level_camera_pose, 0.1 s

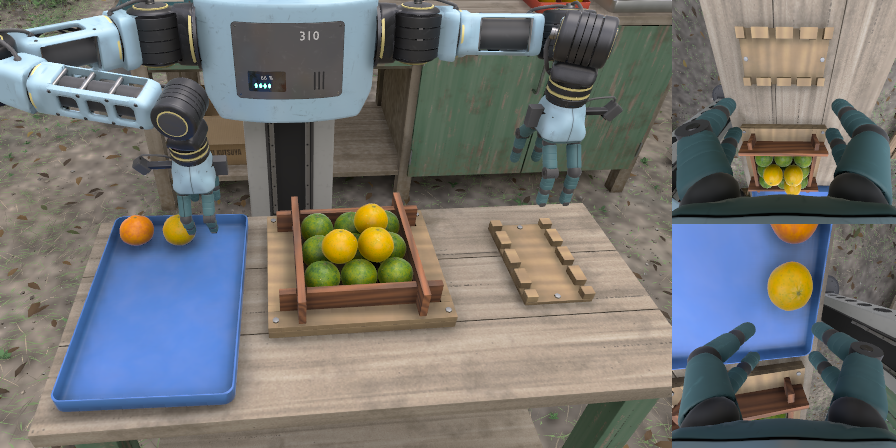R -212 600 735, -1 98 18, -9 -18 98, 58, tips 19 -37 131, 19 37 131, -19 37 131, -19 -37 131. L 339 492 711, 0 100 0, 10 0 -99, 100, tips 19 58 131, 19 -58 131, -19 -58 131, -19 58 131. Base. Camera 692, 2 65 76, 100 -3 0
R447650434499598518491482598058t500500500i500500500m500500500r500500500 L585623428500600500510500401100t500500500i500500500m500500500r500500500 B500500500

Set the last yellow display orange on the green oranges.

R435653435498598522491478597058i500501500m500501500 L585623428500600500510500401099t500499500
